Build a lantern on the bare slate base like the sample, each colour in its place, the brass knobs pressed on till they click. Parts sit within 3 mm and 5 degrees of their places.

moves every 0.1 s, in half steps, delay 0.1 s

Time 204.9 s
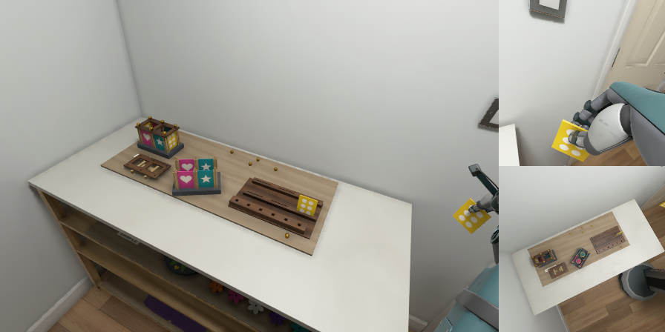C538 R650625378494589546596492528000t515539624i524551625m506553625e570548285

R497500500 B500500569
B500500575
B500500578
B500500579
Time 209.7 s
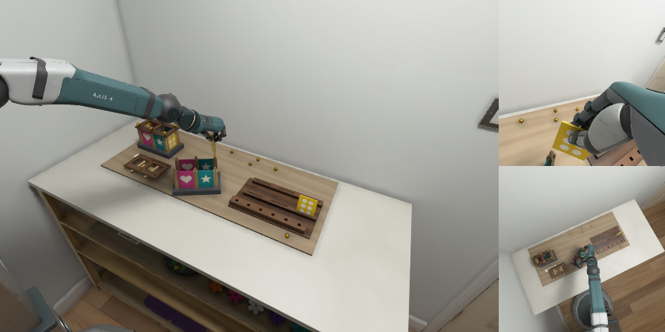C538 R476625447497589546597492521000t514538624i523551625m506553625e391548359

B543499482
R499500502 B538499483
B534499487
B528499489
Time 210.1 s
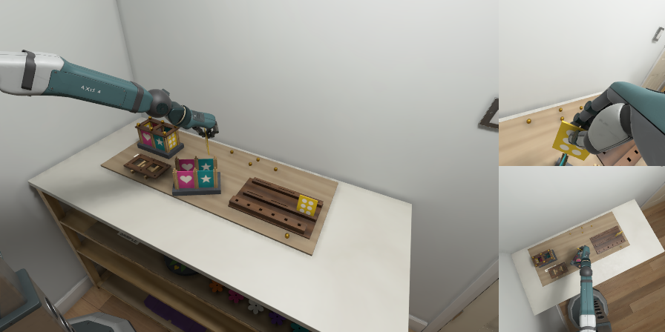C538 R469625454500589546599492515000t514538624i523551625m506553625e378548372

B523499491
B517499494
B512500496
B507500497
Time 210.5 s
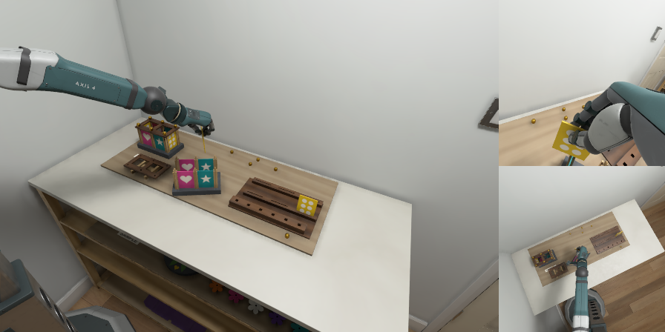C538 R466625457501589546599492514000t514538624i523551625m506553625e373548376

hold
hold
hold
R522500482502506501500 B500500500
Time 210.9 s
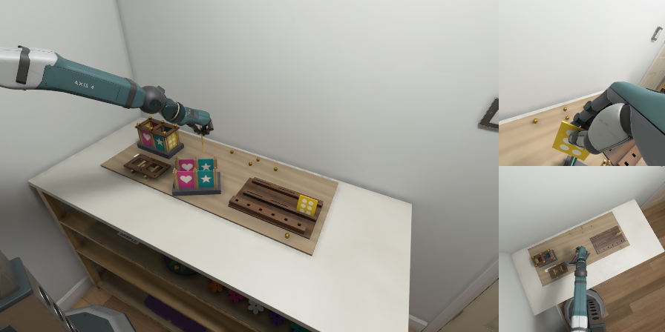C538 R466625457501589546599492513000t514538624i523551625m506553625e372548377

R545502462500510503500
R558510449500514503500
R556518452500512503500
R536526467502508501500
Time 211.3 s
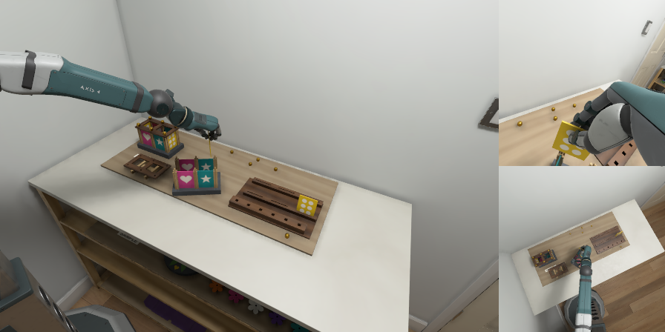C538 R475627450503588547600494506000t514538624i523551625m506553625e376550376

R517530485
R504520495
R501508498500500500500
hold
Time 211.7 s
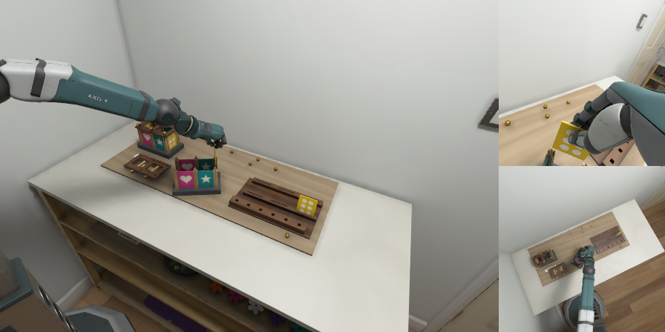C538 R478631447504588547600494503000t514538624i523551625m506553625e379552375

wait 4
R499498502
hold
Rt501510497i499495498
hold
hold
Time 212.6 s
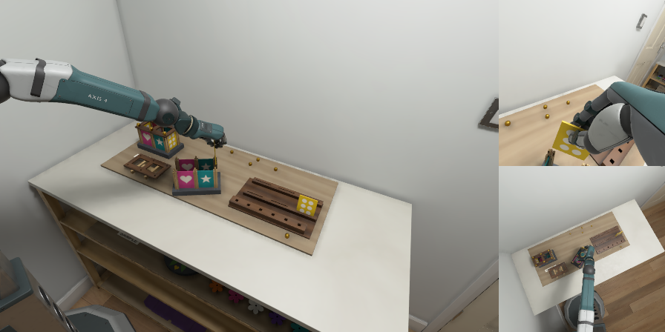C538 R478631447503588547600494503000t514539624i523551625m506553625e379552375

R504502498498504509500
R507504498496508518500
R507506498497506513500
hold
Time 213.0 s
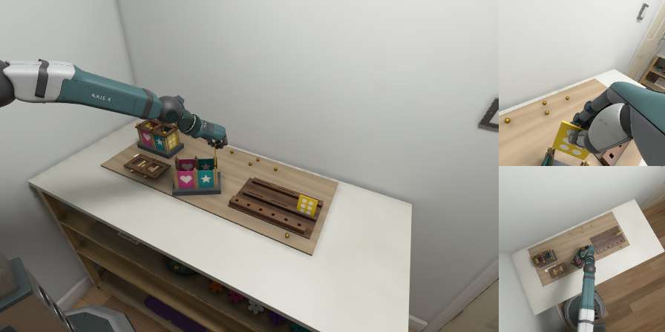C538 R479632447498589545600502500000t514539624i524551625m506553625e381555376

R498508499
R500512500500500500500
R500516500
R500514500
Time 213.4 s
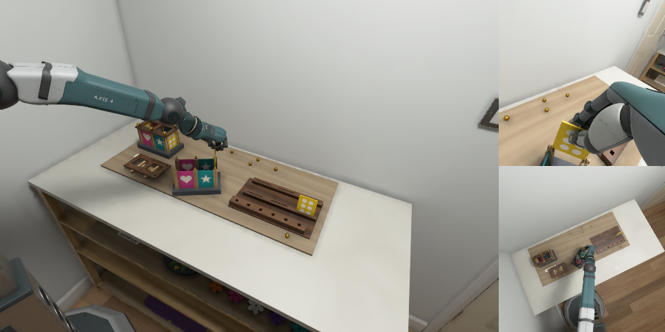C538 R479634447498589545600503500000t514539624i524551625m506553625e381555376

R498512499
R500510500
R501508498
R501504496
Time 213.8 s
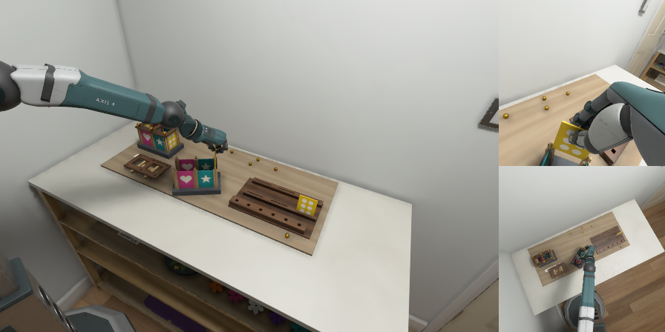C538 R479637446498589545600503500000t514539624i524551625m506553625e382556377

R501504496
R500506497
R500510500
R499512502
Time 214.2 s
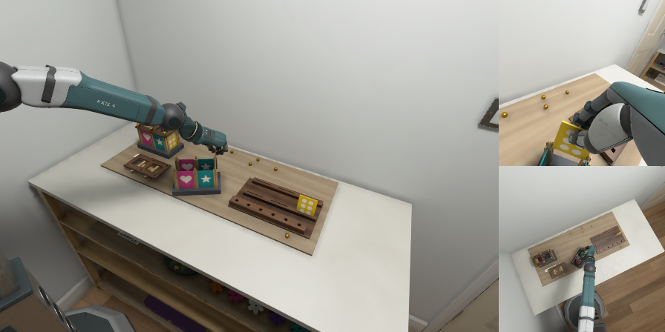C538 R479638446498589545600502500000t514539624i524551625m506553625e382556377

hold
R500502500
hold
hold
R499508502498498499500
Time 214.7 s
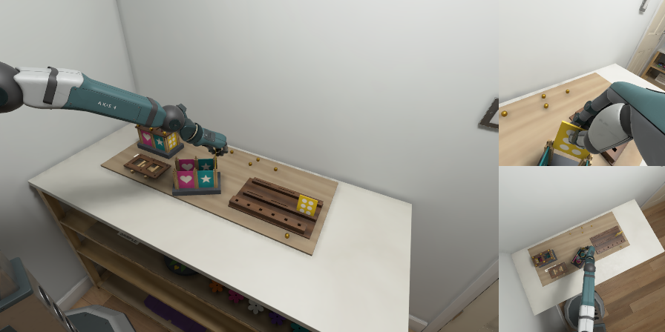C538 R479639446498589545600502500000t514539624i524551625m506553625e382557377

R496518505497494498500
R497522508495492496500
R497522508495492496500
R495526506495492496500
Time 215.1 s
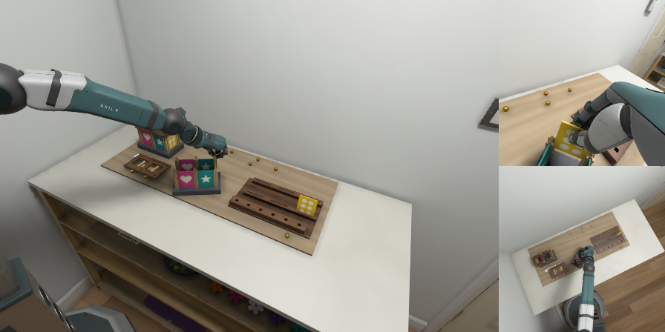C538 R478643447498590543600500504000t514539624i524551625m506553625e383558378

R496530505495492496500
R498538503
R499548502
R500550500
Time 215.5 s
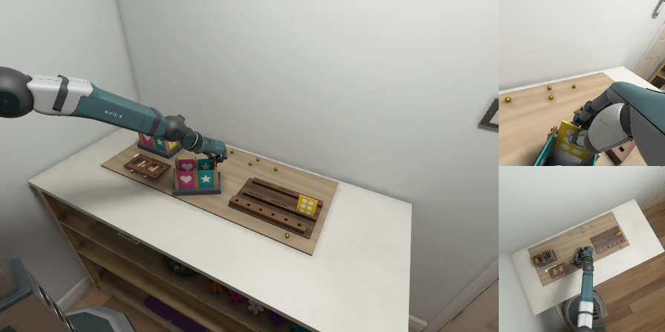C538 R478651448498591540600499508000t514539624i524551625m506553625e385562380

R500544500
R500526500
hold
hold
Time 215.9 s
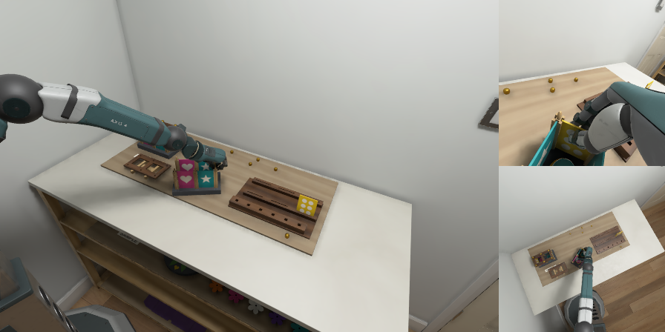C538 R478657448498591541600499508000t515539624i524551625m506553625e387565381

Rt501507497i499495498m500498499
Rt500502499i500498499m500499500
Rt500499500i500501500m500501500
Rt500497500i500503500m500503500
R500502500t500495500i500505500m500505500
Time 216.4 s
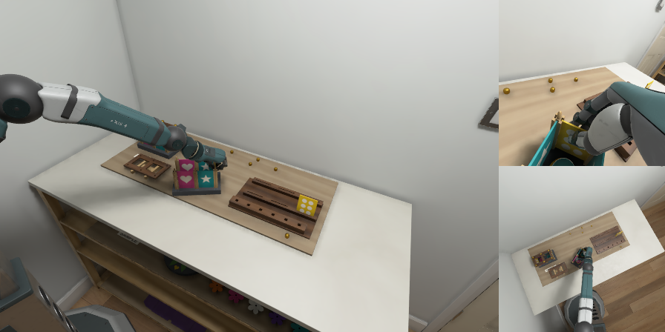C538 R478657448498591540600499508001t515537624i524553625m506554625e387565381

Rt500491500i500512500m500510500
Rt500495500i500509500m500508500
hold
hold
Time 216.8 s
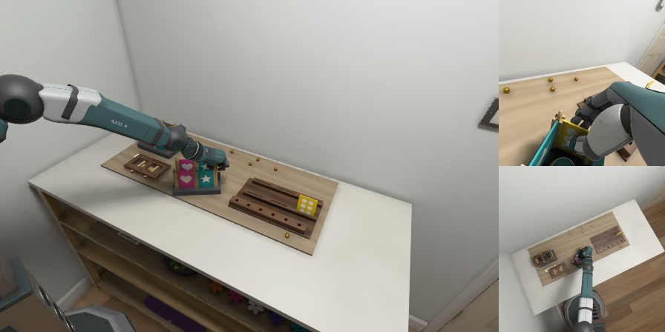C538 R478657448498591540600499508017t515530624i524562625m506562625e387565381

hold
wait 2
R500480500
R499460502t500499500i500502500m500501500
R494444508
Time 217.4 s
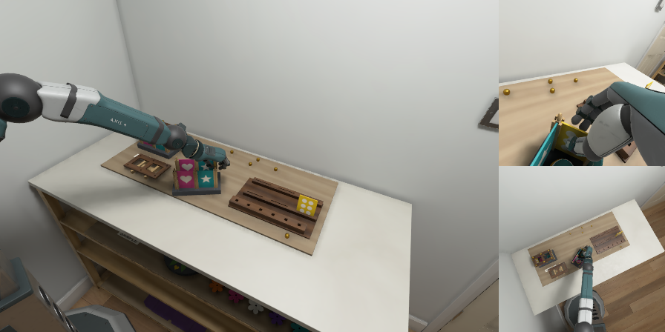C538 R478654448498591541600499508018t515530624i524563625m506564625e386564380

R488442521500498500500i500501500m500501500
R474450549502494501500
R460460573504490501500
R451476591504488501500
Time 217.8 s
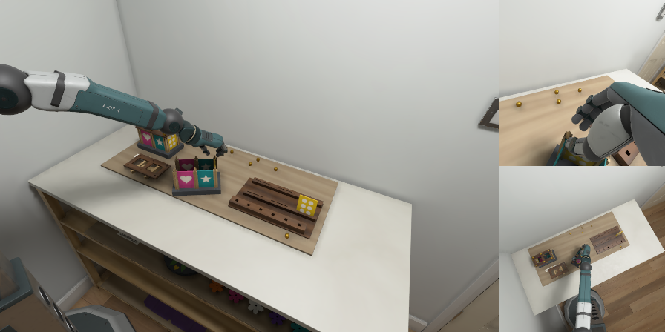C538 R474644455496591541599499511020t515529624i524565625m506565625e383560380

R447492596504488501500
R446504600506488502500
R446508600506490502500
R445508599506490502500
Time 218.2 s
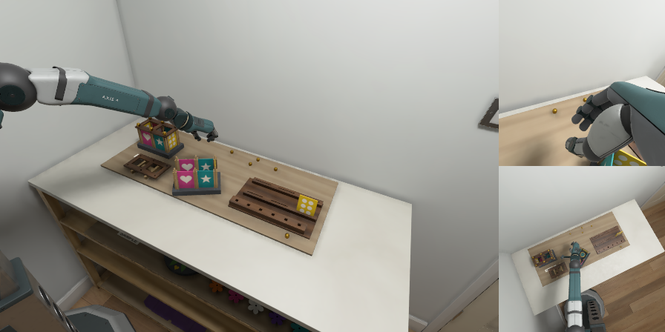C538 R462642477491589544598500520020t515529624i524565625m506565625e378563390

R445508599506490502500
R445510599506490502500
R447510596506490502500
R457508580504492501500
